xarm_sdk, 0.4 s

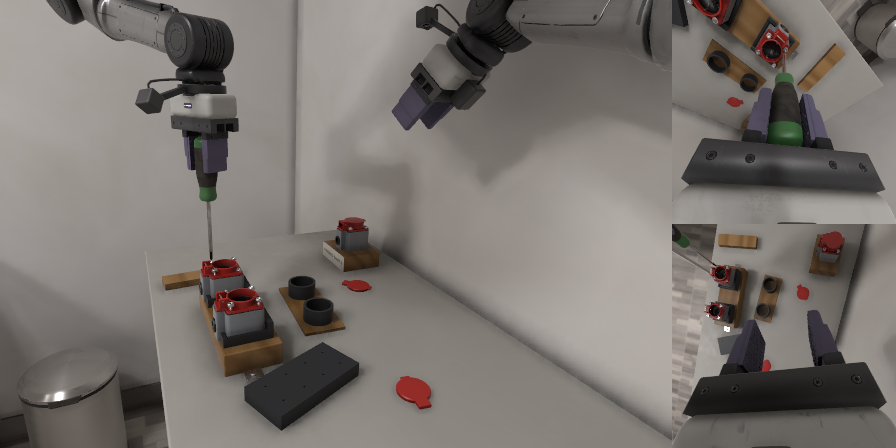R 293 -176 346, 29 60 -74, 91 -42 1, 50. L 199 129 259, 1 -1 -100, 28 96 -1, 29. Base. Camera -353 -271 372, 91 30 -30, 33 -94 4
right.set_servo_cartesian([293.3, -175.9, 346.1, 179.6, -41.9, 65.2])
right.set_gripper_position(450)
left.set_servo_cartesian([199.4, 129.3, 259.1, -179.6, 0.6, 163.5])
left.set_gripper_position(260)
base.move(0.0, 0.0, 0.0)

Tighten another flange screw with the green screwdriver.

right.set_servo_cartesian([293.3, -175.9, 345.6, 179.6, -41.9, 65.3])
left.set_servo_cartesian([200.0, 130.3, 258.8, -179.7, 0.4, 220.1])
left.set_gripper_position(0)
base.move(-0.1, -0.2, 0.0)
